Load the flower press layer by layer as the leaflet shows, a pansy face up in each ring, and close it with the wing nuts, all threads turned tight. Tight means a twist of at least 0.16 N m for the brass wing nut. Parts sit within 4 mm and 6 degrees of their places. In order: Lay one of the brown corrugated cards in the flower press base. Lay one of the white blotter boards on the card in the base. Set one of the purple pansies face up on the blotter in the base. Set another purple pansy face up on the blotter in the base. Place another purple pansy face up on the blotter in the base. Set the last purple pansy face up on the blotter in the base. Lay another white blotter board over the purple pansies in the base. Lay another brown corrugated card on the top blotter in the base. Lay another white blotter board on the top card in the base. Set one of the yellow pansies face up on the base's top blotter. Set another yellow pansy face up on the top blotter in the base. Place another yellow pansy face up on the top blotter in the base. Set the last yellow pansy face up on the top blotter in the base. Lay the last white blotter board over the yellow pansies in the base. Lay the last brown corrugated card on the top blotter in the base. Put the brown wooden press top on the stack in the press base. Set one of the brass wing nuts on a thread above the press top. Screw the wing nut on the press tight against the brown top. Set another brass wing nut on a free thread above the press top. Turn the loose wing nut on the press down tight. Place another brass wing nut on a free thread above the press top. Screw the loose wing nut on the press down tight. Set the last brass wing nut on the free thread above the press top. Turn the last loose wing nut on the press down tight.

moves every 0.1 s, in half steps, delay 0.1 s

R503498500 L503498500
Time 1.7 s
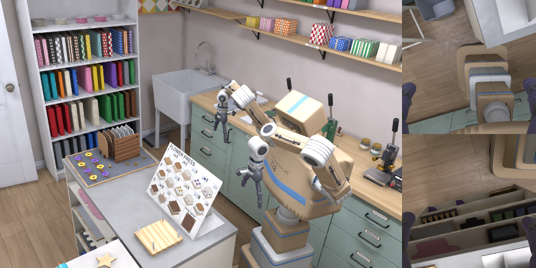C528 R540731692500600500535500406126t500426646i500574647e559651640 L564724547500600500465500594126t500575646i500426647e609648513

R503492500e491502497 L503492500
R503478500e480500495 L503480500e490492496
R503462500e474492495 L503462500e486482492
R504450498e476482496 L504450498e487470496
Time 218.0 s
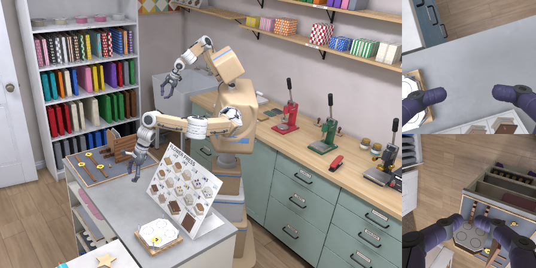C528 R453705765458590509566537434012t500485646i500514646e513631802 L430735586468594487462500593049t500533631i500468631e504666585

hold
hold
hold
B501499492
B504496475
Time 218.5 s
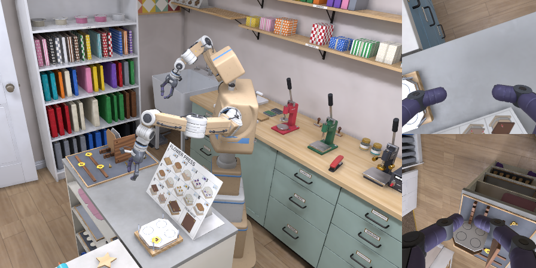C528 R453705765458590509566537435012t500485646i500514646e513631802 L429734587469594488464500593049t500533631i500468631e503665586

B508493457
B510491445
B511490439
B510490443
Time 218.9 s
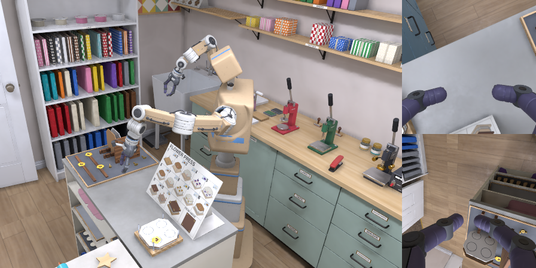C528 R457705779460590514558537427012t500485646i500514646e521631810 L413734605467594492475500597049t500533631i500468631e486665596

B509492451
B506495467
B503498483
L504498496501500501500 B504499484
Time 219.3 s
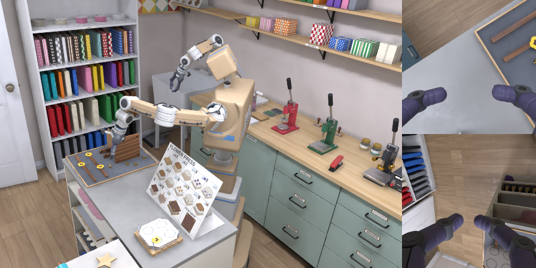C528 R464705796462590519548537420012t500485646i500514646e532631817 L397734629467594496489500599049t500533631i500468631e469665609

B508500471
B513500455
B516501444
B517501442
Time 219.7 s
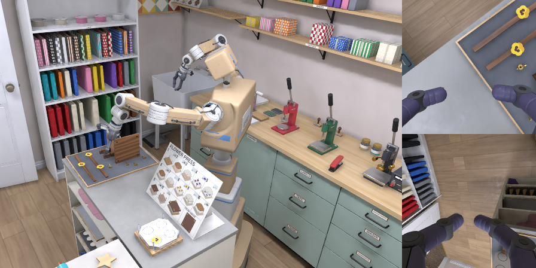C528 R470705806464590523539537416012t500485646i500514646e540631820 L385735647466594500499499600049t500533631i500468631e451665622

R506496500 B516500445
B512500456
B507501473
hold
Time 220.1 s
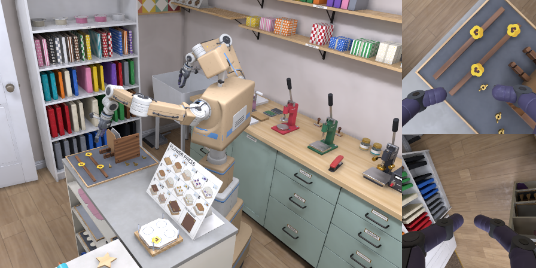C528 R477705818468591528527537411012t500485646i500514646e548631822 L371735672467594504513500599049t500533631i500468631e437665635

hold
hold
hold
hold
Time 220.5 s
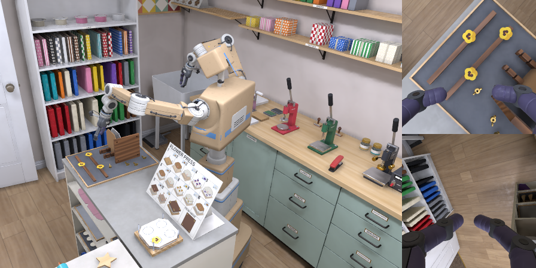C528 R478705818468590529525537411012t500485646i500514646e549631822 L370734674466594505515500599049t500533631i500468631e434665637

L503508503
L503524500
L503550500
L503574503
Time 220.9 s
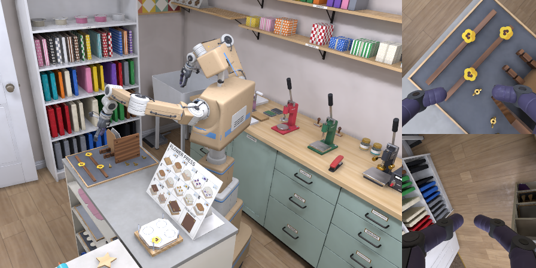C528 R478705819468590528526537411012t500485646i500514646e549631822 L370738675466594505514500599049t500533631i500468631e434668637

L502598504
L502610504
L503606503
L503586503
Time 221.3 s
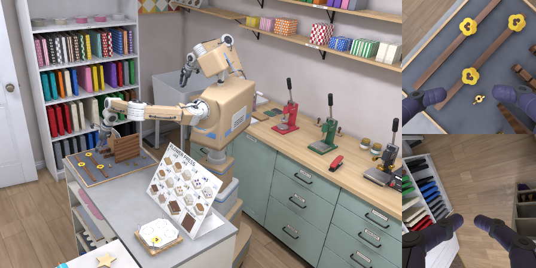C528 R478705819468590528526537411012t500485646i500514646e549631822 L370760675467594505514500599049t500533631i500468631e431678638

L503558503
L503534503
L504512501
hold
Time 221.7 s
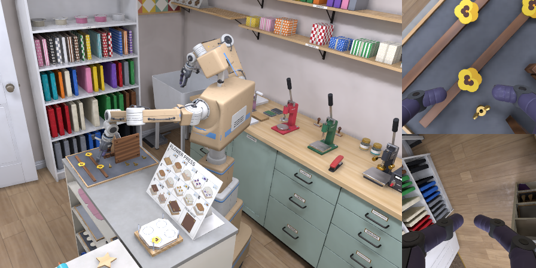C528 R478705819468590528526537411012t500485646i500514646e549631822 L370772675467594505514500599049t500533631i500468631e430682639

hold
L503496500
L503496500499500501500
hold
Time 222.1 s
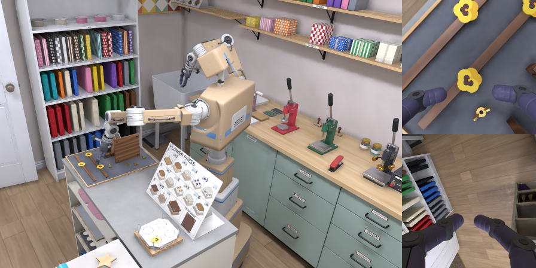C528 R478705819468590528526537411012t500485646i500514646e549631822 L370772675466594505514500599049t500533631i500468631e430683639

L501498501
L501504501
L500512500
L497520500
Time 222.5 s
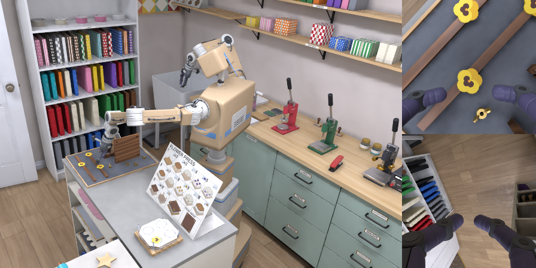C528 R478705819468590528526537411012t500485646i500514646e549631822 L369773676466594505514500599049t500533631i500468631e430683639

L496530502
L494536503
L494532503
L497524500
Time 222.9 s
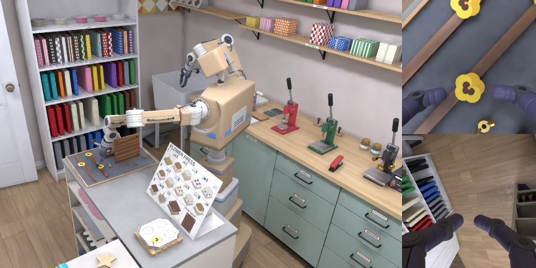C528 R478705819468590528526537411012t500485646i500514646e549631822 L368781676466594505514500599049t500533631i500468631e429687642

L500516500
hold
L503500500
hold
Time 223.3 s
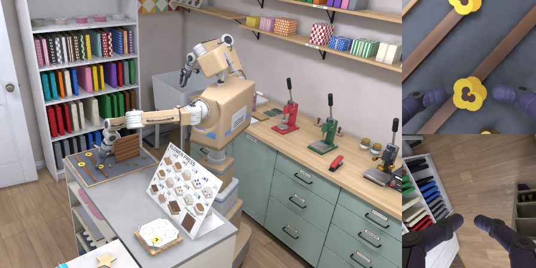C528 R478705819468590528526537411012t500485646i500514646e549631822 L367784676466594505514500599049t500533631i500468631e429689644

hold
hold
L503496500500502500500
Lt500495499i500505500
hold
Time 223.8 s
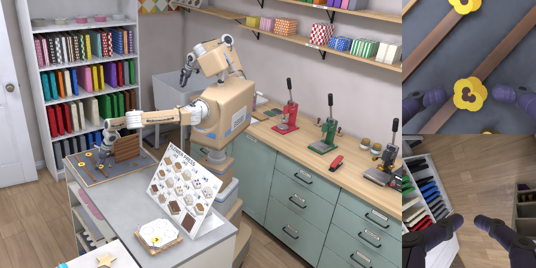C528 R478705819468590528526537411012t500485646i500514646e549631822 L367784676466594505515500599049t500533631i500468631e429690644

hold
Lt500494500i500505500
Lt500494500i500505500
Li500505500
